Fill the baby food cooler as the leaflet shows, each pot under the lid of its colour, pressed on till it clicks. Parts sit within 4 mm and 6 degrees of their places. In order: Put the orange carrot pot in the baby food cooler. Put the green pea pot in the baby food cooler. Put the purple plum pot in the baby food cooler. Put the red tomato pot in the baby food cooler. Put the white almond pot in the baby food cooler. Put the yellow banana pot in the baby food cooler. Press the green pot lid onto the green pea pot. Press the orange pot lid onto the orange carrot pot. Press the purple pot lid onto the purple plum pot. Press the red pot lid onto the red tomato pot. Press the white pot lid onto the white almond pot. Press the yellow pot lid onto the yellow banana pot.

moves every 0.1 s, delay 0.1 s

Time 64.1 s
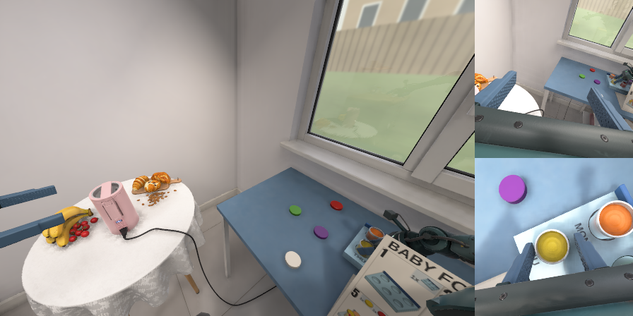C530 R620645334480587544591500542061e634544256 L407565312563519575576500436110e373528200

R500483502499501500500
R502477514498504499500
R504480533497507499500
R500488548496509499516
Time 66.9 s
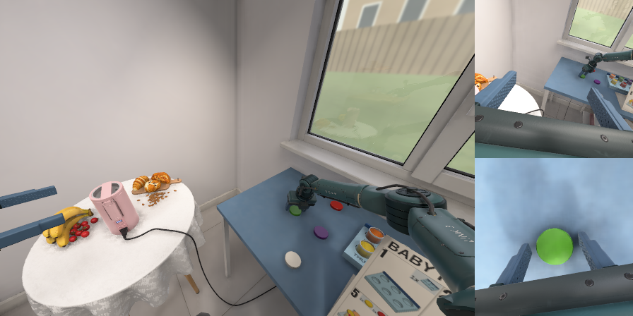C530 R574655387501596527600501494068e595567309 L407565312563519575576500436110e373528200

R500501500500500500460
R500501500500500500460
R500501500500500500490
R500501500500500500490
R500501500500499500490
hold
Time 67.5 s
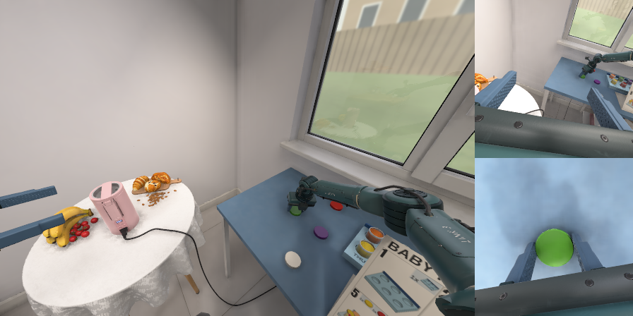C530 R574656387501596527600500494055e594568309 L407565312563519575576500436110e373528200

R500501500500500500500
hold
hold
R500491500
R503481498500502500500
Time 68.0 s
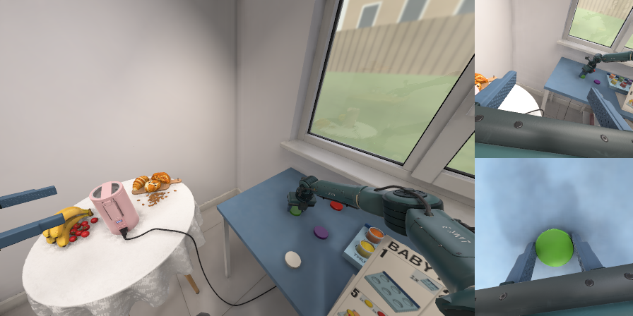C530 R574656387501596527600500495055e594568309 L407565312563519575576500436110e373528200

R513472490500508500500e523478493
R524471479500513500500
R533474472500515500500
R538480468499515500500
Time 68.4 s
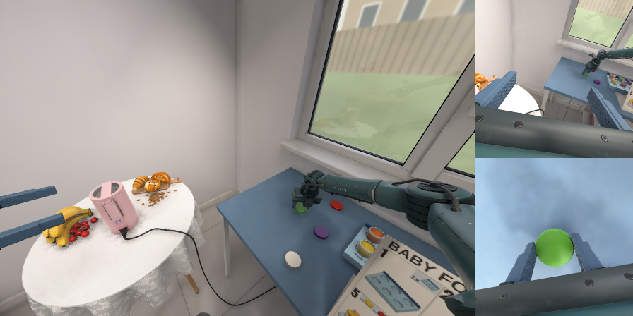C530 R579646383504596527599500485055e603560305 L407565312563519575576500436110e373528200

R539486466499515500500
R540489465499514500500
R540491465499513500500
R541492464500513500500
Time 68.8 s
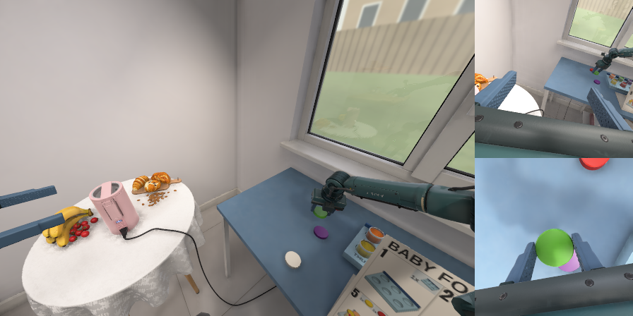C530 R595639368510596526593501464055e618554292 L407565312563519575576500436110e373528200

R540493465500513499500
R540494465499512500500
R540495465499512500500
R540497465500511500500
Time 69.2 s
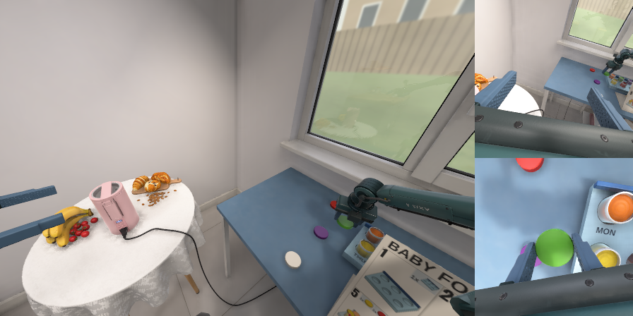C530 R613636353514596523585500447055e628550277 L407565312563519575576500436110e373528200

R540498464500511500500
R540498464500511500500
R541499465500511500500
R539500466499509500500
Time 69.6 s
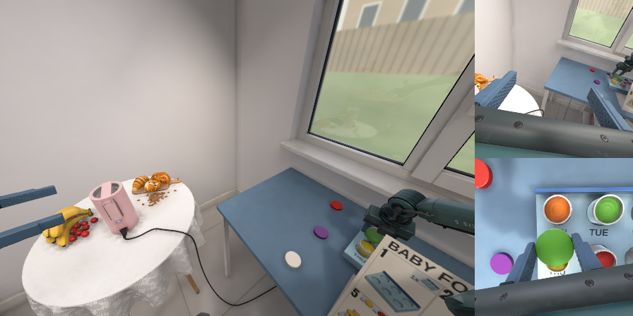C530 R630634338518596521575501433055e633546262 L407565312563519575576500436110e373528200

R532501472499507499500
R523501479500505499500
R513501489500503500500
hold
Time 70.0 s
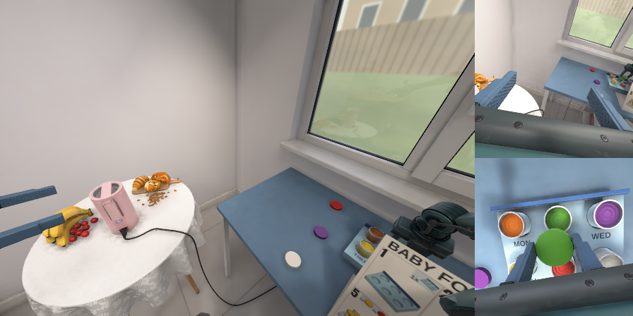C530 R643635326521596518567500426055e635543252 L407565312563519575576500436110e373528200

R500500500
hold
R501500501
R505502505
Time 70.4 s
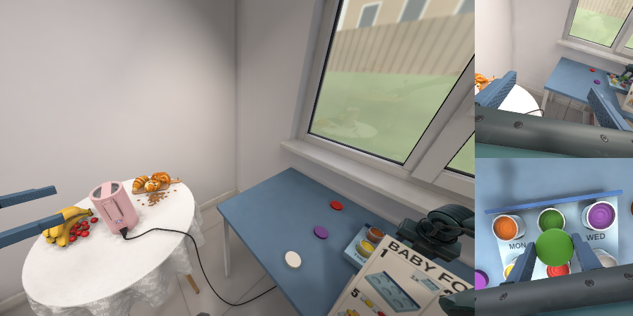C530 R645635325520596518566500425055e635542251 L407565312563519575576500436110e373528200

R510503509
R513505512
R514506513
R510507510
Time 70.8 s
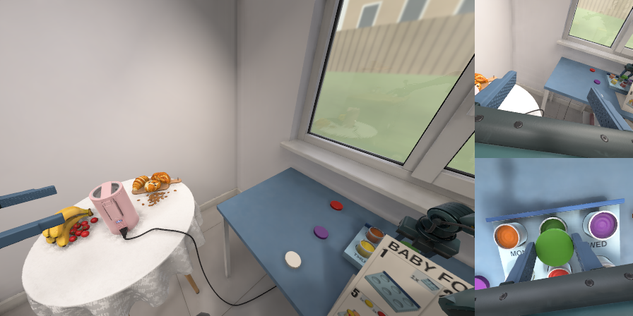C530 R648636328520596518566500425055e634544254 L407565312563519575576500436110e373528200

R506508505
R503510502
R501510500
R500509500
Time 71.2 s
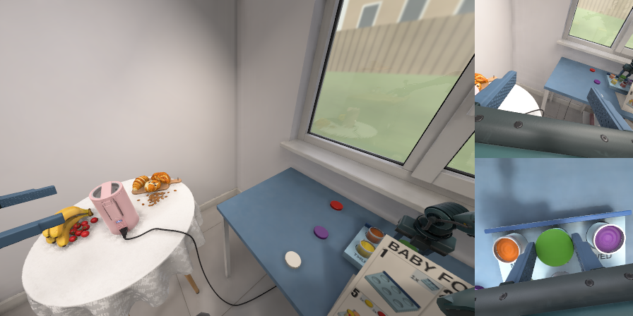C530 R651640331520596518566500425055e634545259 L407565312563519575576500436110e373528200

R500507500
hold
hold
hold
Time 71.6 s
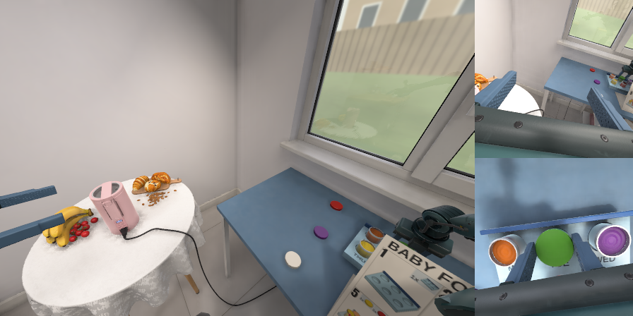C530 R652642331520596518566500425055e634546260 L407565312563519575576500436110e373528200

R500506500
R501509500
R501513501
R501516501
R501515501
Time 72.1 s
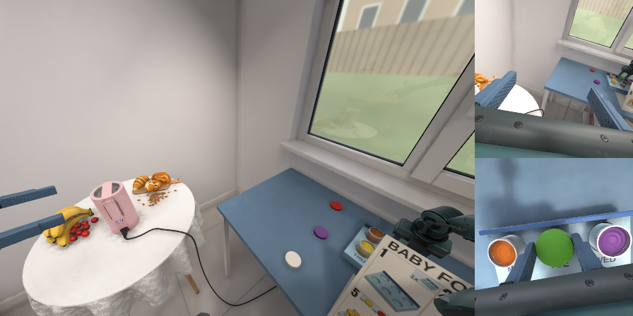C530 R652642332521596519566500425055e634546261 L407565312563519575576500436110e374528200

hold
hold
hold
R500506500500500500500
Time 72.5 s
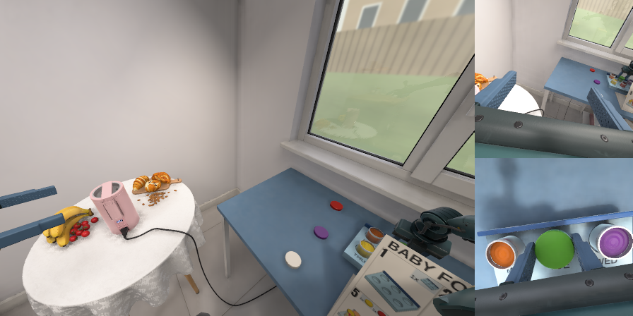C530 R652643332521596519566500425055e634547262 L407565312563519575576500436110e373528200

R500501499500500500512
R500500500
hold
R499499500
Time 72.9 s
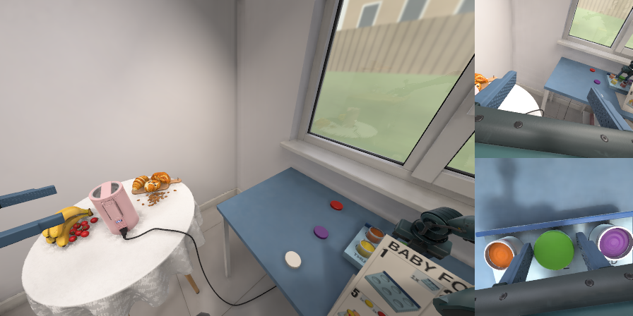C530 R652644331521596518566500425067e633546261 L407565312563519575576500436110e373528200

R499498500
R500490500
R502480497500502500500
R510475485501506499500e504493475 Le500499500
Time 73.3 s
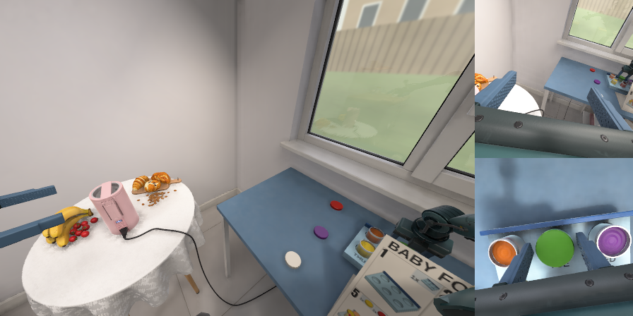C530 R652641331521596518566500425067e633546260 L407565312563519575576500436110e373528200

R520476472502510497510
R527485461502512497500
R530494457501512497500
R531502456501512498500e499492470
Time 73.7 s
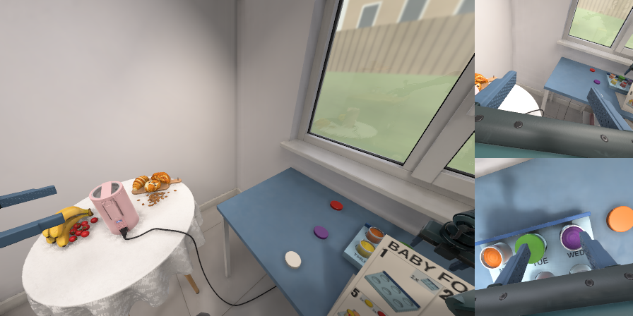C530 R661632318527595517554500416077e635542247 L407565312563519575576500436110e373528200

R530507456501511498500e498494474
R531511456501511497500e498495480
R529515458501510497500e498495486
R523516468501508498500e499498493
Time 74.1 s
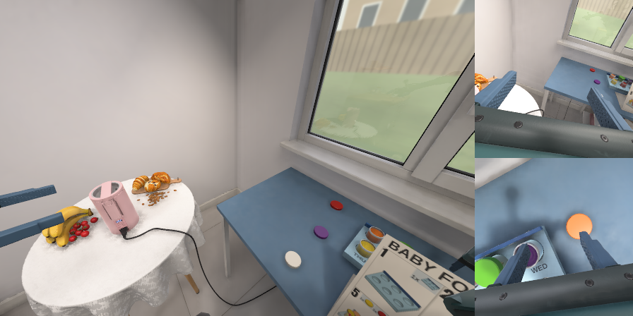C530 R673636299533593514539500408077e634539237 L407564312563519575576501436110e373528200

R516514477500505499500e500502498
R508508489
R502503496500501500500
hold
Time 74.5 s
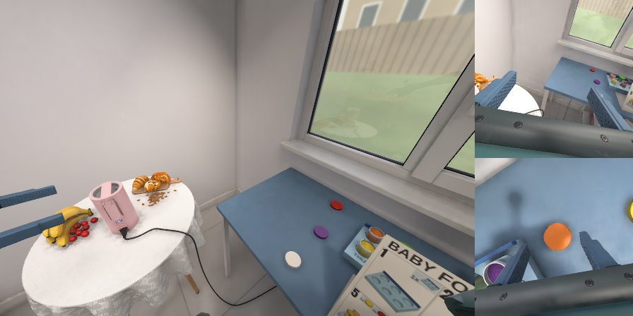C530 R679640291535593512534500406077e634539235 L407565312563519575576500436110e373528200

R500500500
R501501501
R502507501
R504515500
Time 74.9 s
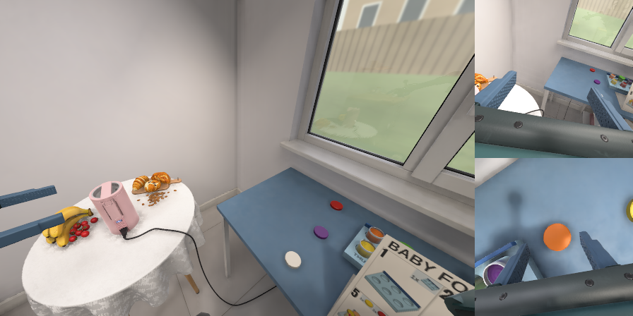C530 R679641291535593512533500406077e634539235 L407565312563519575576500436110e373528200

R505523500
R506527500500499500500
R504525500e500505528
R502520500500500499460e500504526
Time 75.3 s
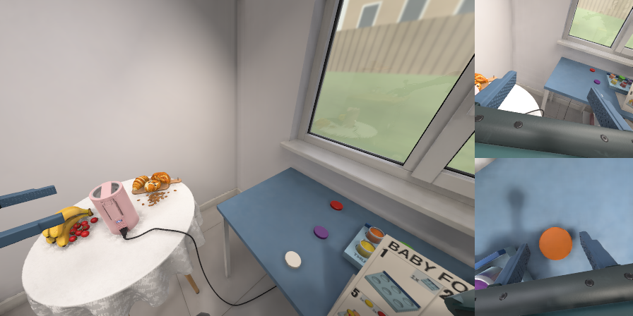C530 R682651291535593513534500406077e635542242 L407565312563519575576500436110e373528200

R500513500500500500460e498503518
R500506500500500500460
R500502499500500500460
R500501500500500500460
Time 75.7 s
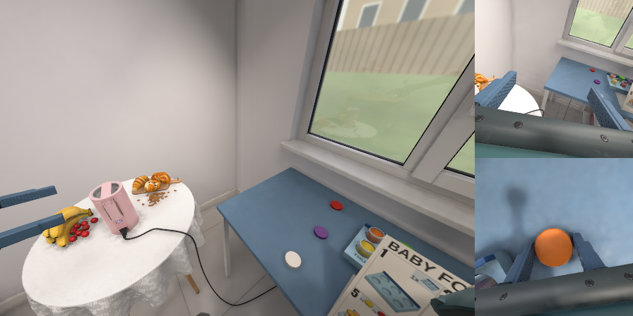C530 R682655291535593513534500406056e635543250 L407565312563519575577500436110e373528200

R500501500500500500490
R500501500500500500490
R500501500500500500490
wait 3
R500490500
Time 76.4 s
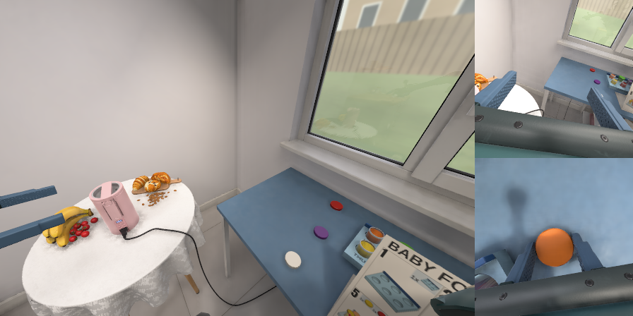C530 R682655291535593513534500406055e635543250 L407565312563519575576500436110e373528200

R498478502500499500500
R493465508500496500500
R485459515500492500500
R477462524500489500500
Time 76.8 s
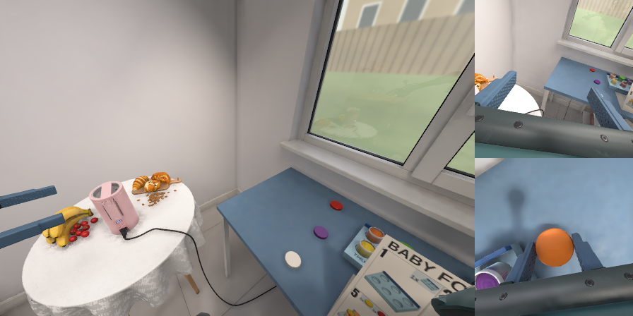C530 R680645293535593514538500407055e635540243 L407565312563519575576500436110e373528200

R470469532500488500500
R464477537500487500500
R462483538500487500500
R461489540500488501500
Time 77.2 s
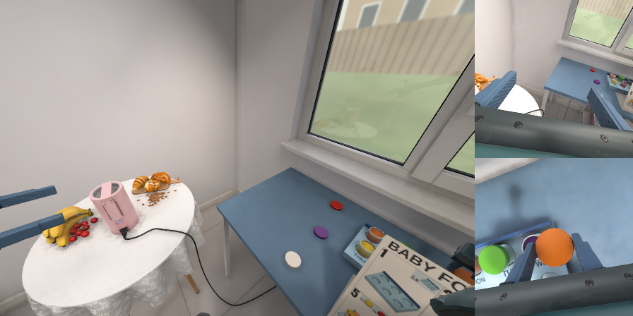C530 R666633307532593520554499416055e634535238 L407565312563519575577500436110e373528200

R460493540500489501500
R460498540500489500500
R461501540500489500500
R461505540500489500500
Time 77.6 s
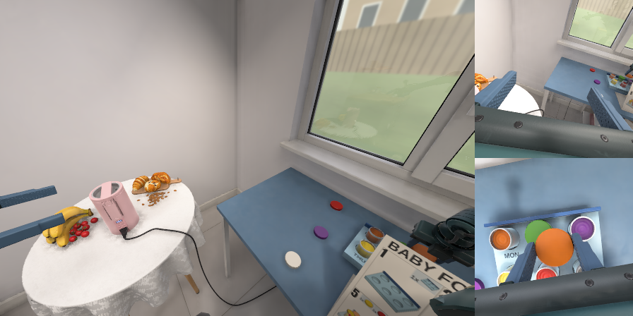C530 R650630324528593524567499426055e635538245 L407565312563519575577500436110e373528200

R462507538501489500500
R469509531501492500500
R478509522500495501500
R488506511500497501500
